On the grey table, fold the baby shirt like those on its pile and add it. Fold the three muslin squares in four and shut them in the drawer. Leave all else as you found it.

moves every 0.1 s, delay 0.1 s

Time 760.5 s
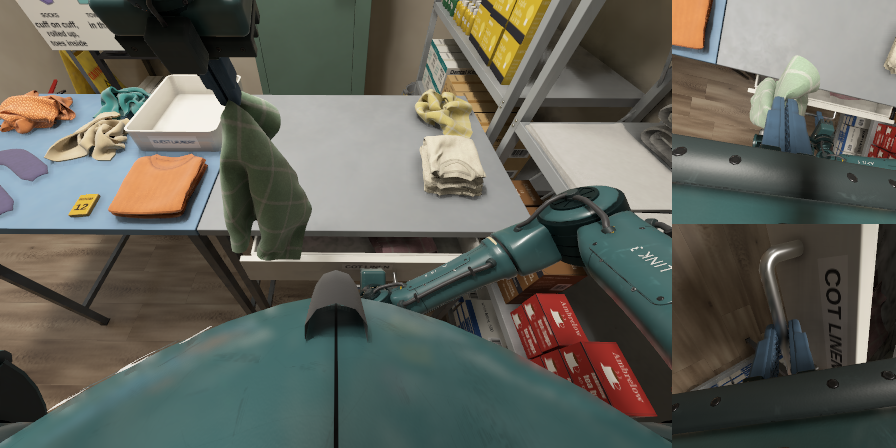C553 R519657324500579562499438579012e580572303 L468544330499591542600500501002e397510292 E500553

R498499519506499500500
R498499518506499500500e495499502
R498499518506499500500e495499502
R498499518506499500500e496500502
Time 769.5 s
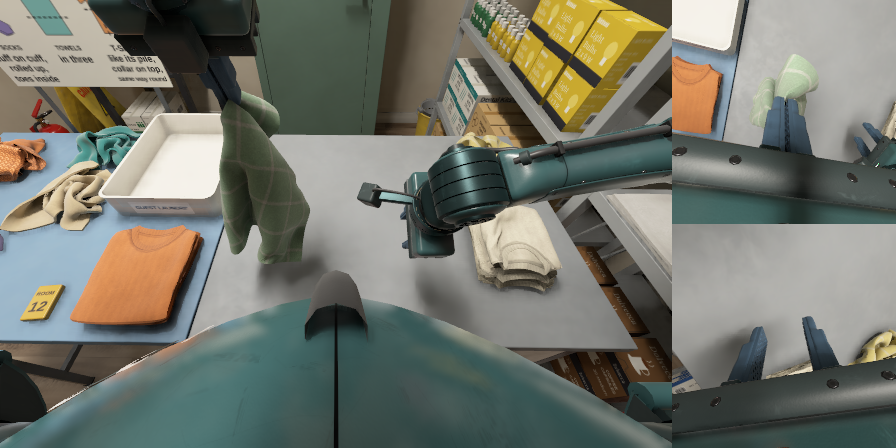C553 R531599321499591542499458591040e605535298 L468544330499591542600500501002e397510292 E500553

L505507495
L508511493
L509512493
L509513492
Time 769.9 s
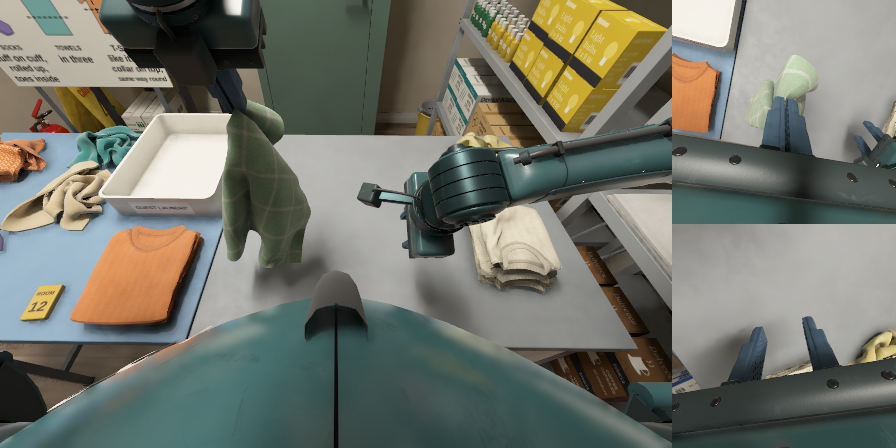C553 R531599321499591542499458591040e605535298 L471547328499591542600500501002e398511294 E500553

L509513492
L510514493500501500500
L510514493
L508514495
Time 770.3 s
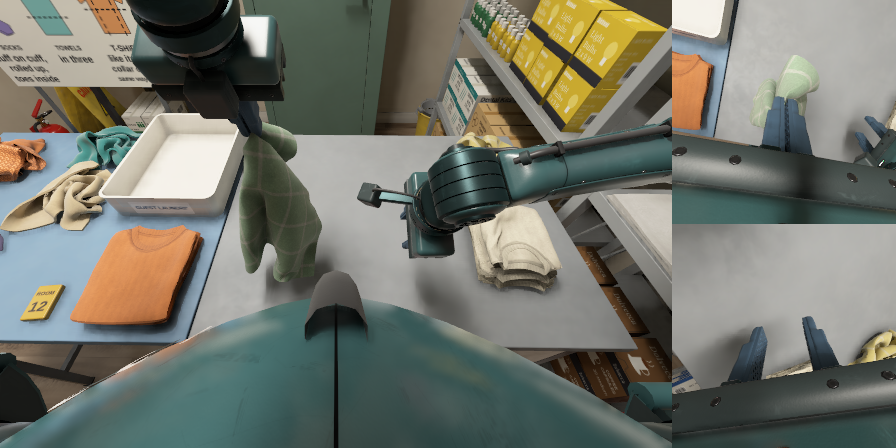C553 R531598321499591542499458591040e605535298 L475553325499591542600500501002e401512296 E500553

L507514497
L506513500
L506512504
L505512507
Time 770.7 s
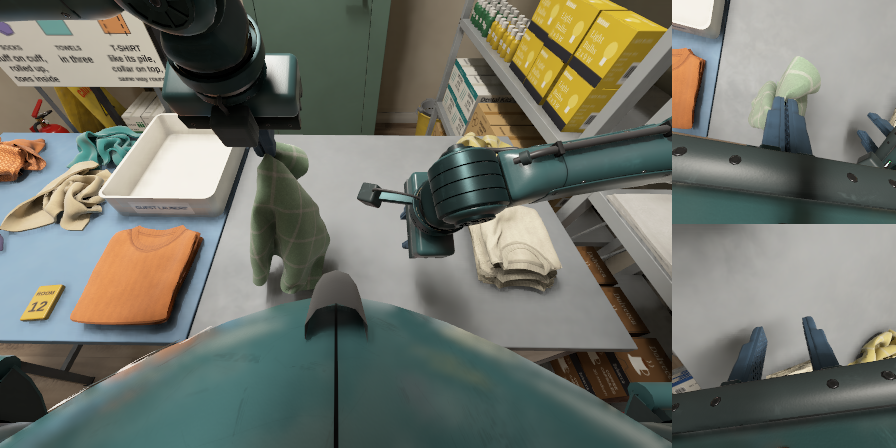C553 R531598321499591542499458591040e605535298 L478559324499591542600500501002e404514299 E500553

L504512510
L503512512
L503513513
L503514514
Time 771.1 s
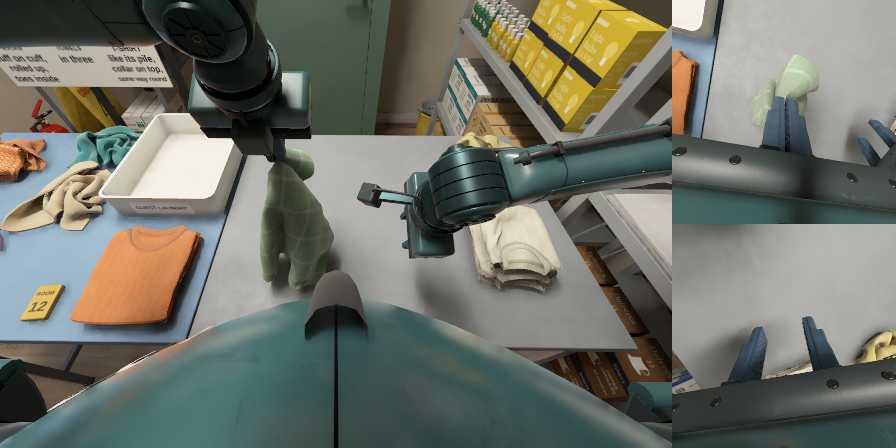C553 R531598321499591542499458591040e605535298 L480565329499591542600500501002e405518301 E500553

L502514516e503505503
L502515519
L502515521
L501516523
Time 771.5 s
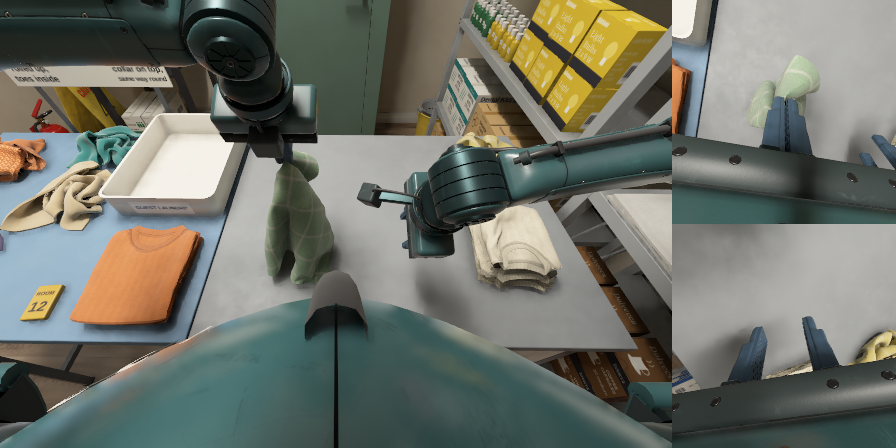C553 R531598321499591542499458591040e605535298 L481571336499591542600500501002e407521303 E500553

L501517524
L501517524
L501518523
L501519523
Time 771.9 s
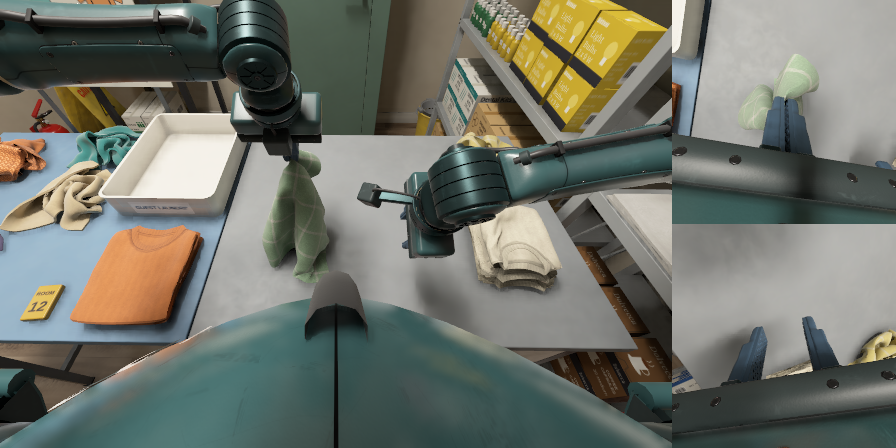C553 R531598321499591542499458591040e605535298 L481578346499591542600500501002e409526305 E500553

L501520523
L500521523
L500523523501500499500
L500524524
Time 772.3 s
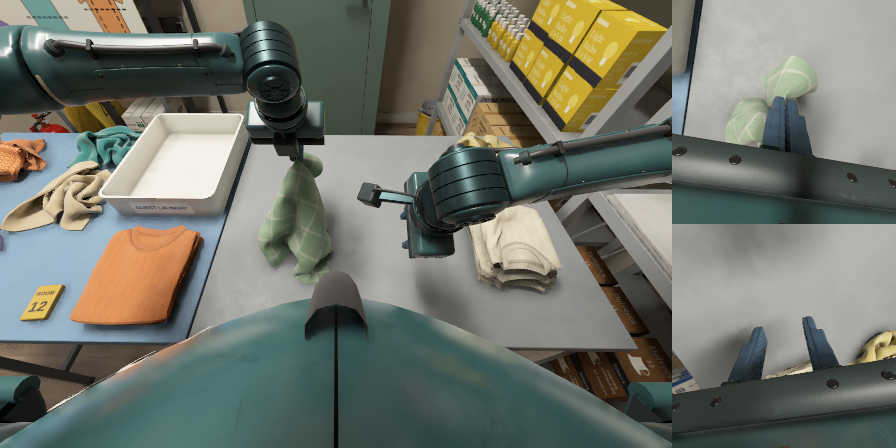C553 R531598321499591542499458591040e605535298 L481588358499591542600500501002e412531307 E500553

L500524524
L500523523
L500524521e510509504
L500524521e511510505
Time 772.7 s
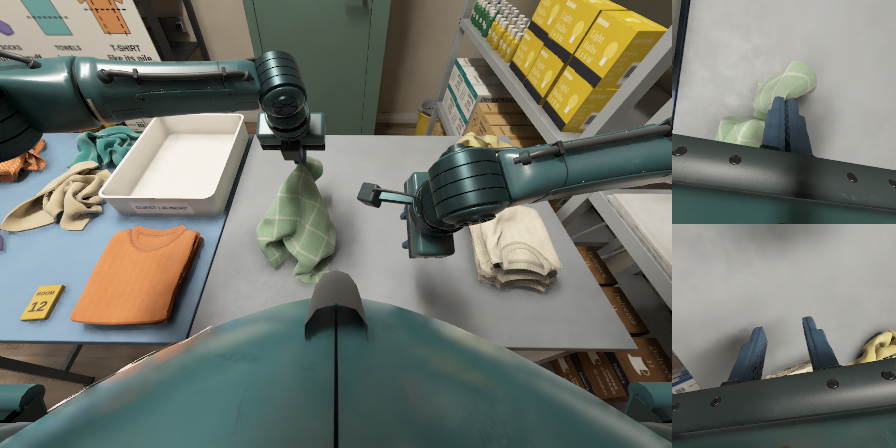C553 R531598321499591542499458591040e605535298 L481597367500591542600500501002e416537309 E500553

L500524522
L500526522
L500527522
L500525521
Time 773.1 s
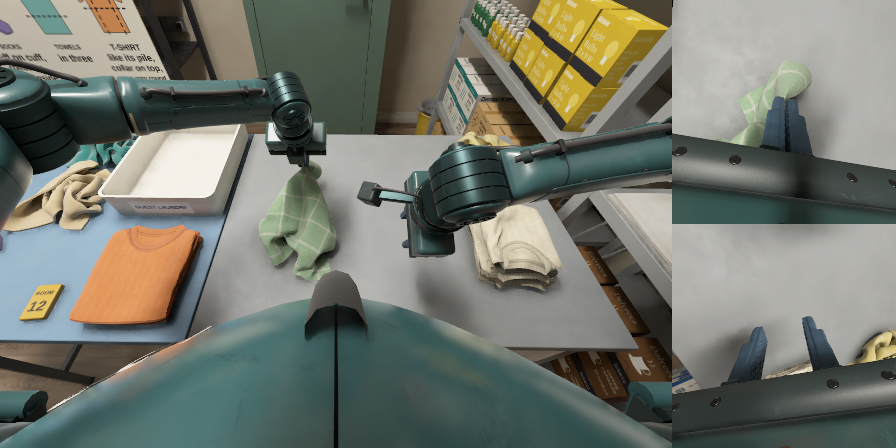C553 R531598321499591542499458591040e605535298 L481608376500591542600500501002e422543311 E500553

L501523519
L500520516
L500516512
L500508507
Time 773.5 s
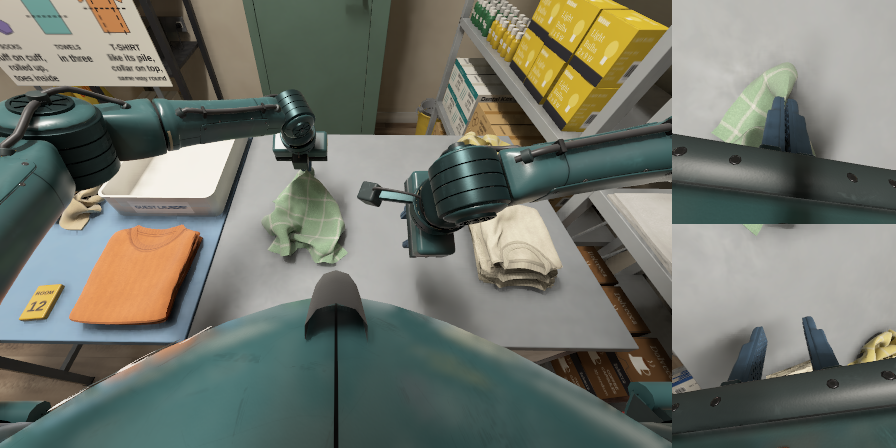C553 R531598321499591542499458591040e605535298 L480618384500591542600500501002e428549312 E500553

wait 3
L500500500
hold
hold
L500502501
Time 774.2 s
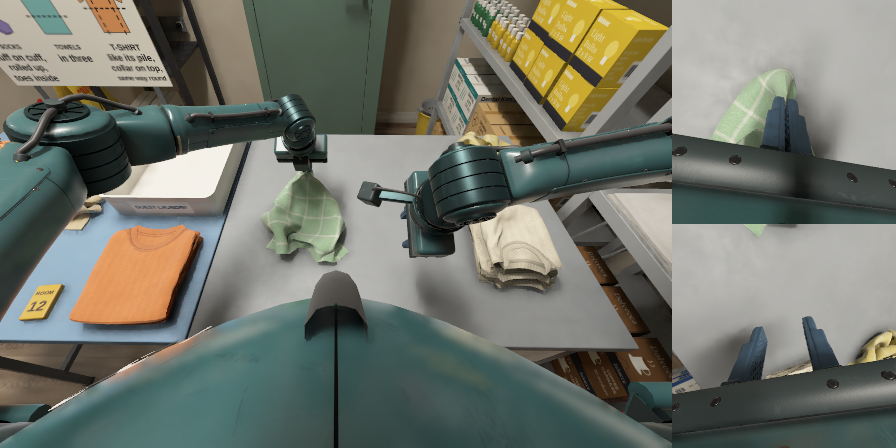C553 R531598321499591542499458591040e605535298 L481619385500590543600500501002e428549312 E500553

L500505503
L500508504
L501510505
L500510505
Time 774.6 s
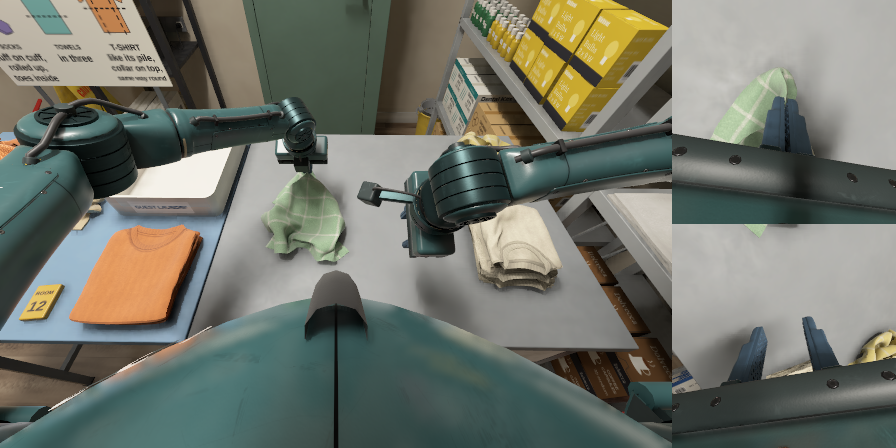C553 R531598321499591542499458591040e605535298 L481623387500591542600500501002e430551312 E500553

L500510505
L500509505
L500508505500500500514
L500505503500500500505
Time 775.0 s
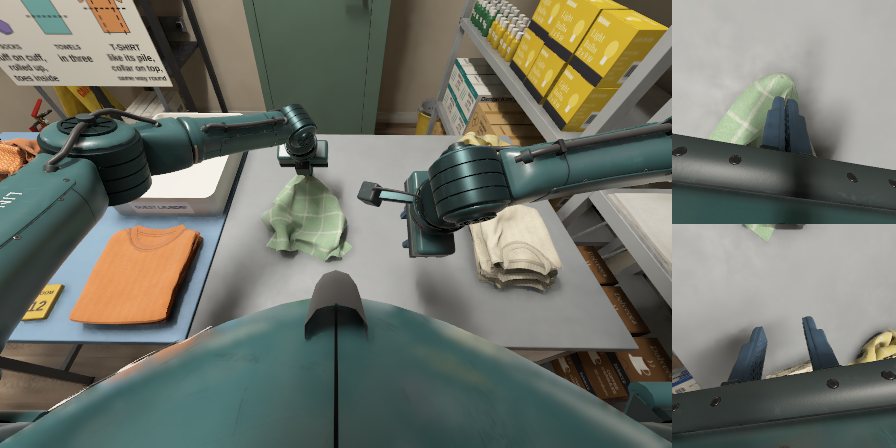C553 R531598321499591542499458591040e605535298 L480626389500591542600500501007e433554312 E500553

R500500500500499500500 L500502502500500500504
R499500500500498500500 L500500502
R499501501500496499503
R499501501500494498500 L500500501
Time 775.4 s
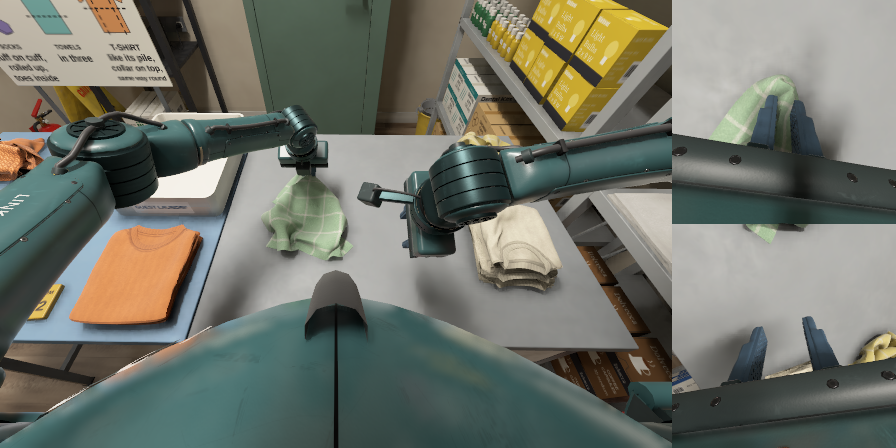C553 R531598321499591542496458590040e605535298 L481627389500591542600500501011e434554312 E500553

R498501501499493498500 L500500501500500500510
R497501501499491498495 L500499501
R497502502499489498500 L499497500500500500504
R497502502499487497500 L498492499
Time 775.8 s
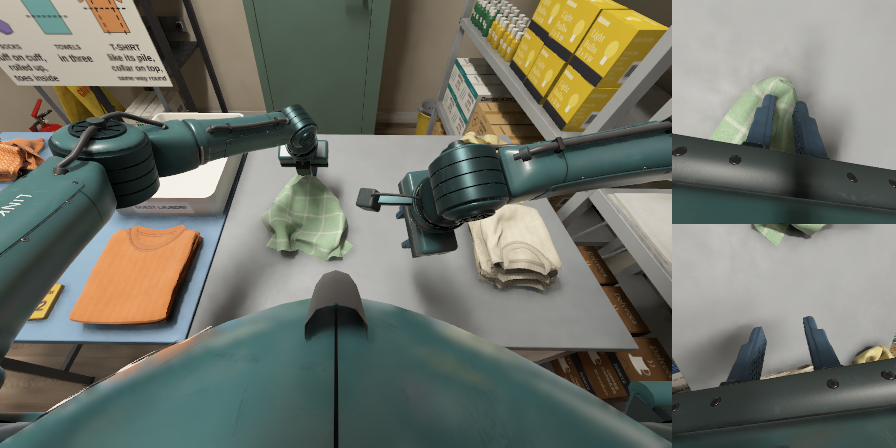C553 R530599321496591541482459590038e606534298 L481626389500591542600500501024e434554312 E500553

R496502502499486497500 L497487498
R495503502499485497500 L497482497
R495503502499484496500 L496479496500500500504e489483501
R495503503499483496500 L495478496e488484500
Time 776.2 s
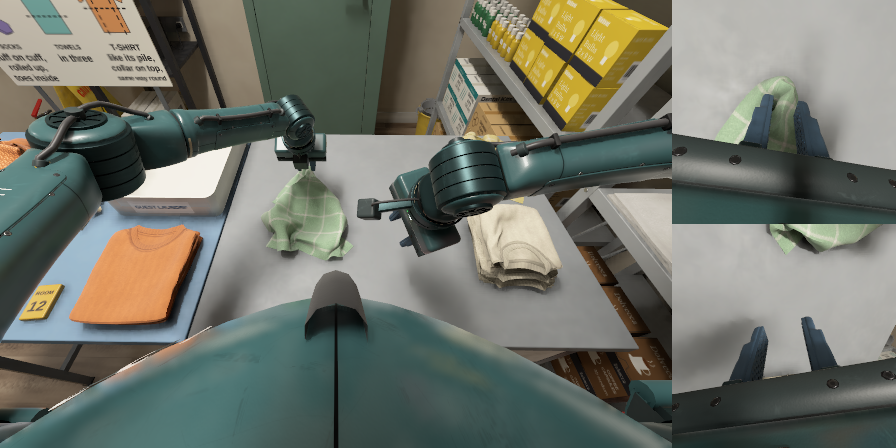C553 R528600322492592538460462584038e605534298 L479619388500590543600500501028e430549312 E500553

R495503503499483496503 L495480495e488488499
R495504503498482496500 L495485495e488491498
R494504503498482496495 L495490494
R494504503499482496500 L493494492
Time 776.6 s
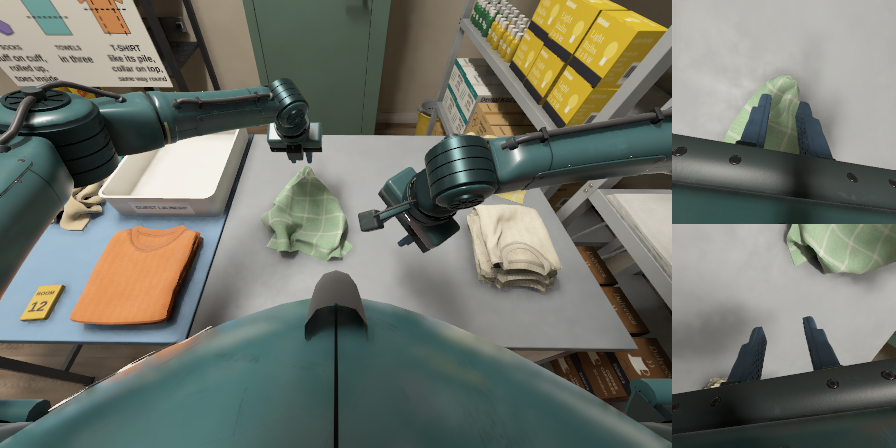C553 R526602324488594533438467571040e604533298 L477612386500591543600500501028e425545311 E500553

R494503503499482496500e496493503 L493496490499500500505
R494504503499482496500 L491498487498499499500
R494504503498482496500 L490498484497498498500
R494505503498482496500 L489498481496498498500
